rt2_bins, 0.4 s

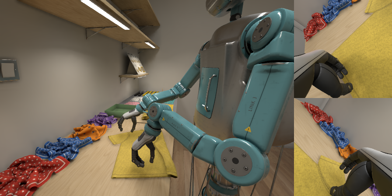R 506 -185 838, 17 2 -98, 97 14 17, 47, tips 15 15 124, 21 78 126, 4 77 125. L 364 98 835, -28 -3 -96, -96 -8 28, 22, tips 15 -29 124, 21 -66 125, 4 -66 125. Base. Camera 332 623 1220, 6 -97 -22, -100 -7 1

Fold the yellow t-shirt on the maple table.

0 160 135 128 126 143 156 178 128 132 128 128 123 128 128 124 128 173 137 131 130 101 129 185 128 130 128 128 126 129 128 127 128 128 128 128
